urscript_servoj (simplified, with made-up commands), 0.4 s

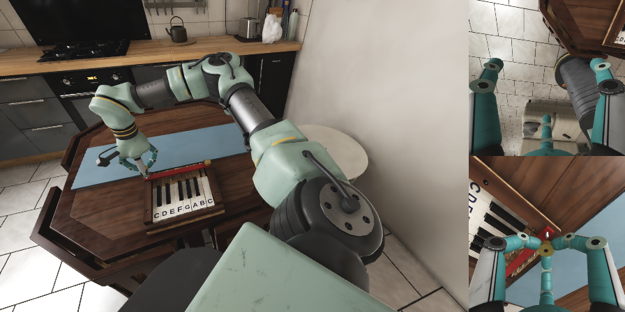R joints 103 39 -111 89 -108 93 -134, 548 -246 841, 0 0 -100, 90 -44 0, 19, tips 0 -19 132, 15 8 131, -15 8 132. L joints 123 24 -100 78 -105 124 -80, 524 137 1081, 0 0 -100, 0 -100 0, 142, tips 0 82 147, 71 -41 147, -71 -41 147. Torso joints 252. Base. Head -56 43. Camera 73 -69 1293, 41 -61 -68, -83 -56 0
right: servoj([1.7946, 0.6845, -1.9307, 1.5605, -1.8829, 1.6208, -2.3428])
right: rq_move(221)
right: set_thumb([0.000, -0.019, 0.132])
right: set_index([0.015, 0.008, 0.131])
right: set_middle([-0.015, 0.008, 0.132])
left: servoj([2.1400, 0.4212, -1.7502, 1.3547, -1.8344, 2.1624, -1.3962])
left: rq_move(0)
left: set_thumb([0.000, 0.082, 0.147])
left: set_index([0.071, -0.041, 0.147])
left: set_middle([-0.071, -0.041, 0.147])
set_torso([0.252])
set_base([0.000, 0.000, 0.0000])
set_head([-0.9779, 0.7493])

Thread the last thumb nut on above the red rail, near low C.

right: servoj([1.7802, 0.6718, -1.9364, 1.5541, -1.8811, 1.5998, -2.4222])
right: rq_move(248)
right: set_thumb([0.000, -0.013, 0.129])
right: set_index([0.007, 0.004, 0.127])
right: set_middle([-0.008, 0.003, 0.127])
set_base([0.000, 0.000, -0.0001])
